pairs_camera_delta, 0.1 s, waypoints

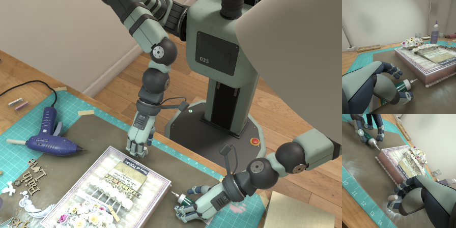R -72 95 822, 1 63 78, -48 69 -54, 26, tips 12 20 104, 18 59 105, 3 59 105, -10 59 102. L 35 215 728, -63 20 75, 54 -58 61, 46, tips 13 -10 104, 20 -68 105, 5 -68 105, -9 -34 56. Camera 722, -1 -63 -77

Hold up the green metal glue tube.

R: position x=+0 y=+3 z=+3 rotation rx=-0.4 ry=+0.2 rz=-0.1 grip=+1 thumb thumb_x=+0 thumb_y=+0 thumb_z=+0 index index_x=+0 index_y=+0 index_z=+0 middle middle_x=+0 middle_y=+1 middle_z=+0 ring ring_x=+0 ring_y=+0 ring_z=+0 | L: position x=+1 y=+4 z=+5 grip=+1 thumb thumb_x=+0 thumb_y=+0 thumb_z=+0 index index_x=+0 index_y=+0 index_z=+0 middle middle_x=+0 middle_y=+0 middle_z=+0 ring ring_x=+0 ring_y=+0 ring_z=+0
